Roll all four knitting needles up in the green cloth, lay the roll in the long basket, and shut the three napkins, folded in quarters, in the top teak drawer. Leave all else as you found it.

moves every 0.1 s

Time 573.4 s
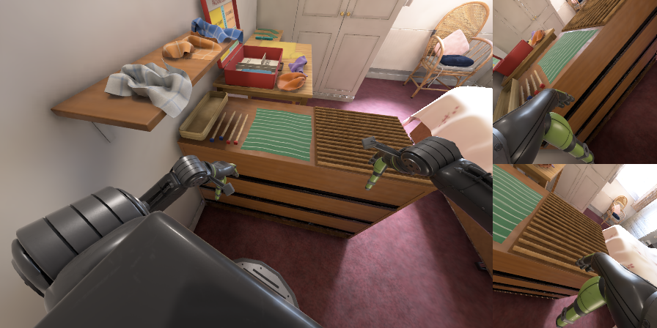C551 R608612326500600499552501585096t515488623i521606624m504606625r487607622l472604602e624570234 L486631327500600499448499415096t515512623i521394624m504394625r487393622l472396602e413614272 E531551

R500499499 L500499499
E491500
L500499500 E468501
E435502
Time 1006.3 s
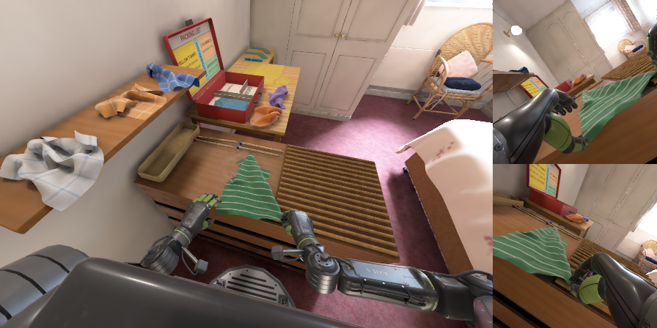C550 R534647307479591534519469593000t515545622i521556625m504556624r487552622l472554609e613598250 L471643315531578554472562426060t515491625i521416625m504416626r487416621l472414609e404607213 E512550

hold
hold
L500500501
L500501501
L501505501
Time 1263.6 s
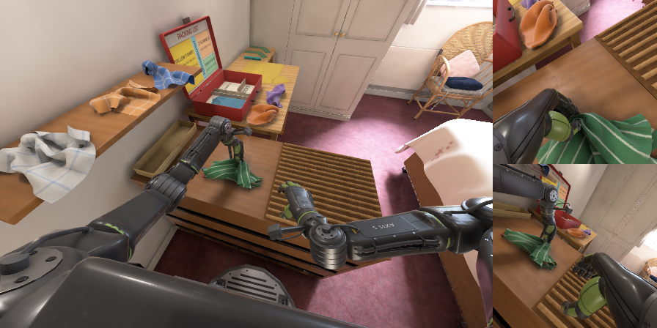C550 R529624313483592535505466594060t515509624i521584625m504584625r487585622l472587609e611573274 L491647377508592462470466411000t516457622i521443625m504445624r488435621l473446609e443601308 E512550

hold
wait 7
Lt500494498i499507498m500501500r500501500l500499500
R500500499 Lt499503501i500501500m500497501r500502500l500494500
R500501500 L500498500t499511502i500495500m500493501r500501501l500492500
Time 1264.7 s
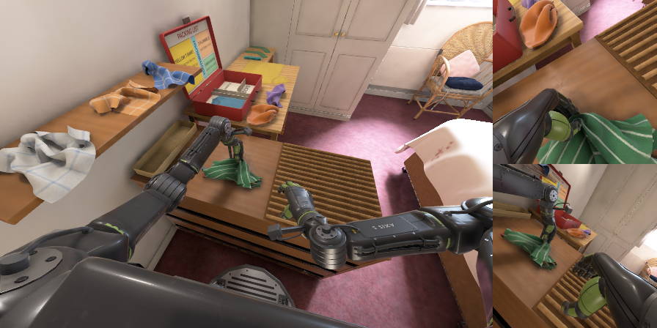C550 R529625313483592535505466594060t515509624i521584625m504584625r487585622l472587609e611573274 L491647378508592462470466411000t516457622i521443625m504445624r488436621l473444609e443601308 E512550

Li500495500m500494501r500502501
R499500500 L500498500t500513502i500490501m500491501r500496500l500490500
Rt500501500i500499500r500499500 L500497500t500506501i500496501m500496501r500498500l500495500
R497500503499501500500 L499494500501500500500t500507500i500494500m500493500r500494500l500492500
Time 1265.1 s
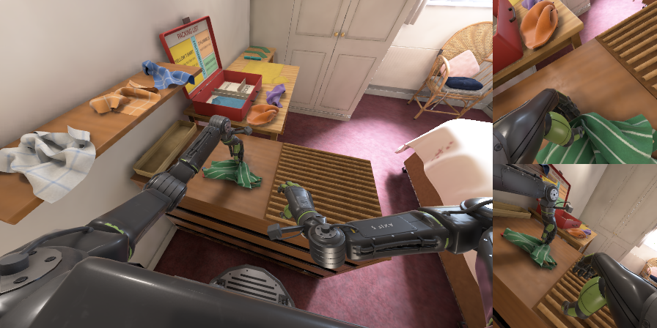C550 R529625313483592535505466594060t515509624i521584625m504584625r487585622l472587609e611573274 L491647378508592462470466411021t515471625i521435626m504435626r488434621l473433610e443601308 E512550

R493499507498502500500t500502500i500498500m500499500r500498500l500499500 L498490499502500500500t500502500i500498500m500498500r500498500l500498500
R487499513497504500500t501505500i500498500 L496485499503500499500t500506500i500494500m500494500r500494500l500494500
R484498518496506500500t500502500m500498500l500498500e478500521 L495481499505500498500t500503500i500498500m500498500r500498500l500498500
R482498520495507501500r500499500e476499522 L494480499505500498500t500506500i500494500m500494500r500494500l500494500
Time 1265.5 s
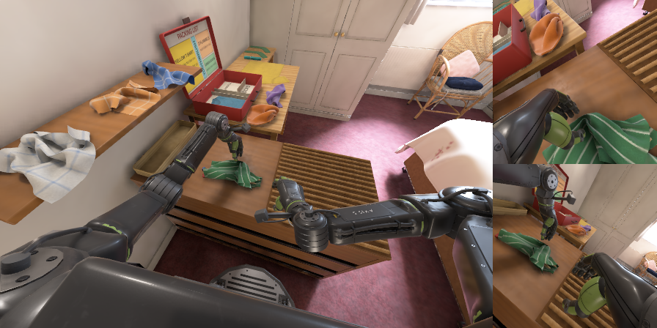C550 R523625320485594530512471595055t515513624i521582625m504582625r487583622l473585609e605574280 L489640378509594468470472409032t515477625i521430625m504430626r488429622l473427610e440602307 E512550

R482498520495507501500t500499500e476499520 L493482499505500498500t500502500i500498500m500498500r500498500l500498500
R483499519495505501500 L492486498505500498500t500505500i500495500m500496500r500496500l500496500
R485499518496504501500 L489489496505500499500t500503500i500498500
R486501518496504501500 L485491494506500499500t500504500i500497500m500496500r500496500l500496500
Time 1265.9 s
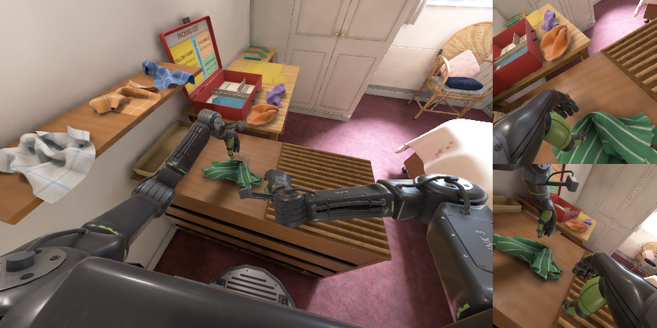C550 R516625328485596524520479596055t515512624i521582625m504582625r487583622l473584609e596573287 L485634378511596475469480407041t515481625i521425626m504425626r488425622l473423610e435603305 E512550

R486502518496504501500 L481492491506500498500i500498500
R486503518496504501500 L477493489506500498500t500503500i500497500m500497500r500497500l500497500
R486503519497504501500 L475493489506500498500i500497500
R487503518497503501500e482499509 L475494488506501498500t500502500m500498500r500498500l500498500
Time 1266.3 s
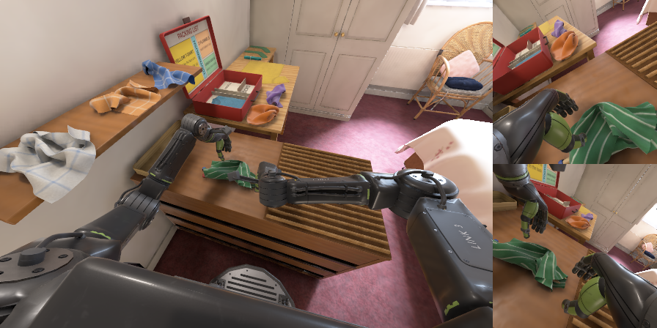C550 R510627336485597519526485595055t515512624i521582625m504582625r487582622l473584609e588575291 L475632374515598485469490406047t515484625i521422626m504422626r488421622l473419610e425607298 E512550

R488504517497503501500 L475495488505500498500t500503500i500497500m500498500r500497500l500498500
R490503516497503501500 L477495488505500498500i500498500r500498500
R491503514498503501500 L479495489505500498500t500503500i500498500m500497500r500498500l499498500
R493502511498502501500 L482496491504500499500
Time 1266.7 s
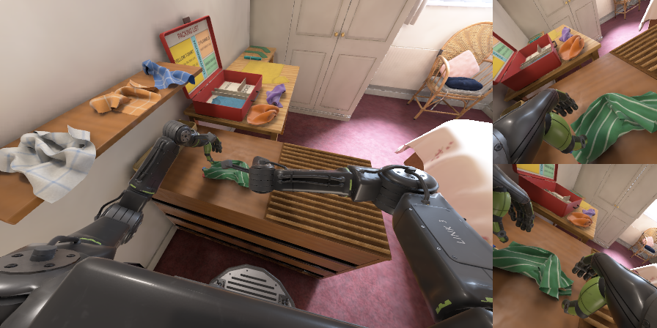C550 R506629343485598515530490595055t515512624i521582625m504582625r487582622l473584609e581575294 L466630369518598493469498405053t515487625i521419626m504419626r488419622l473417610e415610290 E512550

R494502508 L487497492502500499500i500499500
R497501505499501501500 L493497495501500500500r500499500
R499499501
hold
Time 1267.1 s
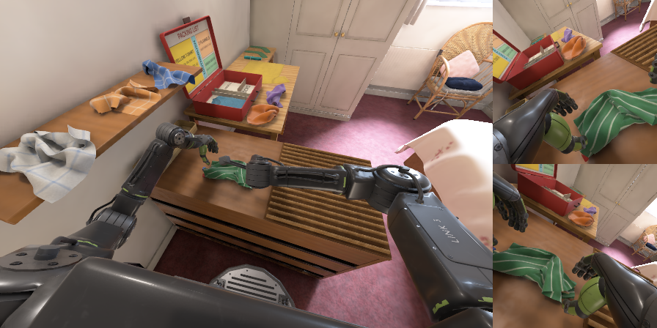C550 R504630345484598514531492595055t515512624i521582625m504582625r487582622l473584609e579576295 L463630368518598494469500405055t515488625i521419626m504418626r488418622l472416610e412610287 E512550

hold
R501499499
hold
hold
L501499499
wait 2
R499500500500504500500 L500499500501500499500t500499500m500501500r500501500
R498500501500508500500l500501500 L499500501i500501500l500501499
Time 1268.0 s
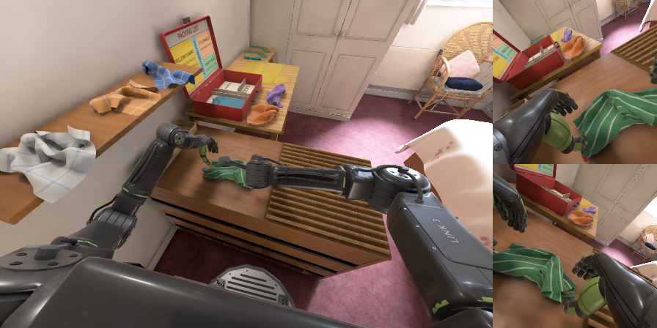C550 R504630345485598514534492594055t515512624i521582625m504582625r487582622l473584609e578576295 L463630368518598494469500405054t515488625i521419626m504418626r488418622l472416610e412610287 E512550

R496500502499511501500 L498501502502500500500t501494500i500503500m500502500
R496500502499513501500e482503504 L497501502502500500500t501500500i499500500m500501500r500501500l500501500
R496501502499515501500e479503504 L497500502502500499500t500496500i500503500m500502500r500501500
R496501503499517502500t500499500i500501500m500501500r500501500e478504503 L497500503502500499500t500501500i500501500r500502500l500501500
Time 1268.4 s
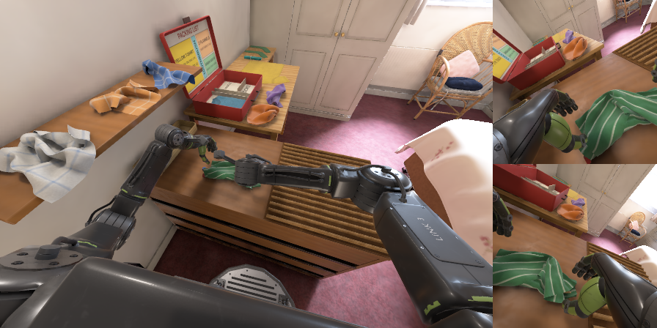C550 R502631346486598515551494586055t515512624i521582625m504582625r487582622l473585609e570578297 L462631370519598497469503405050t515485625i521420626m504420626r488419622l472417609e411610286 E512550

R495501503498517502500 L497501503502500500500
R495501503498516501500 L498502503502500500500t500499500i500501500r500502500l500501500
R495501503498516501500 L497502504503500499500t500499500m500501500r500501500l500501500
R496502503499515501500t500499500 L497501504r500501500
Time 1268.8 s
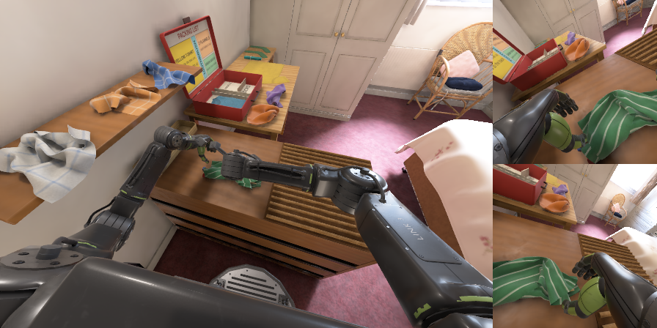C550 R500632348488598515569497572057t515511624i521583625m504583625r487583622l473585609e560580297 L460632372520598499468506405048t515485625i521422626m504421626r488421622l472419609e411610285 E512550

R496503503499513501500 L498501503502500500500m500501500l500501500
R496502503499511501500 L498501504502500500500t500499500i500501500r500501500l500501500
R496502502500508501500 L498502504m500501500r500501500l500501500
R497504501500505501500 L499501504
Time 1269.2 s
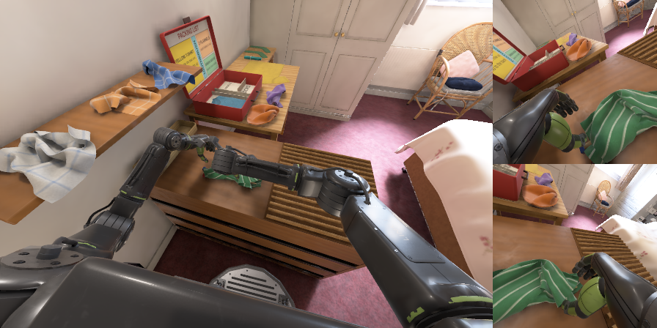C550 R498634350489598516582500557057t515511624i521583625m504583625r487583622l473585609e553582297 L459633374520598502469508405046t515484625i521423626m504422626r488422622l473420609e411610285 E512550

R498508500 L500502505
R498511500 L499503506
R498514500 L499503506
R498516500 L500503506
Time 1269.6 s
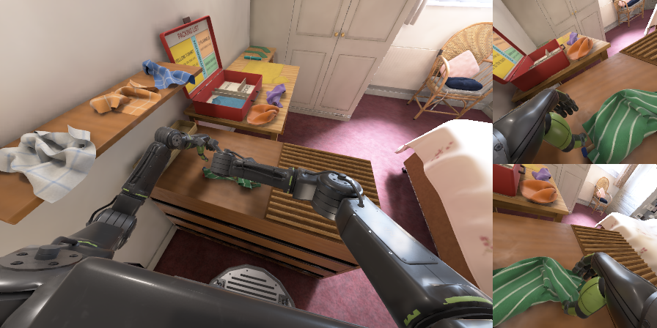C550 R497639350489598516583500556057t515511624i521583625m504583625r487583622l473585609e550584296 L458635377520598502469508405046t515483625i521423626m504423626r488422622l473420609e412610286 E512550

R499515500 L500502505
R499510499e495501499 L500501504
R500504499
hold
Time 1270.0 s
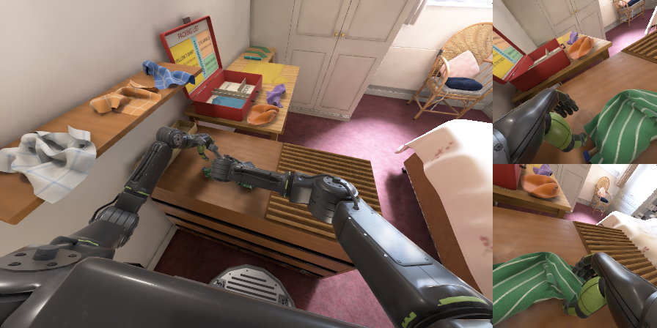C550 R496644350489598516583500556057t515511624i521583625m504583625r487583622l473585609e549585295 L458636379521598502468508405046t515483625i521423626m504423626r488422622l473420609e413610288 E512550

hold
Rt500501500r500497500l500497500
Rt500506500i500497500m500499500
Rt500503500m500497500
Rt500504500m500498500
Rt500503500i500496500m500496500r500496500l500497500
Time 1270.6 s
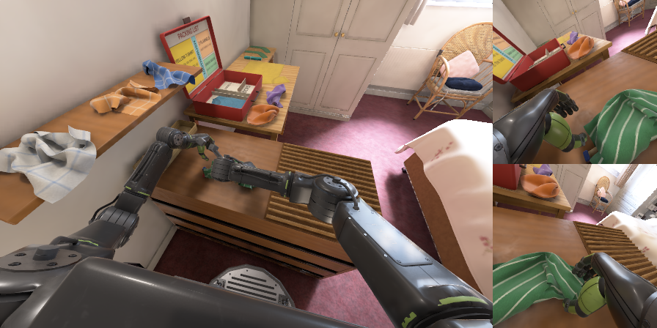C550 R496644350489598516583500556051t515515624i521580625m504581625r487581622l473582609e549585295 L458636379520598502468508405046t515483625i521423626m504423626r488422622l473420609e413610288 E512550

Ri500498500m500499500
Rt501507500i500496500m500498500
Rt500501500i500499500
Rt500505500i500496500m500497500r500496500l500496500
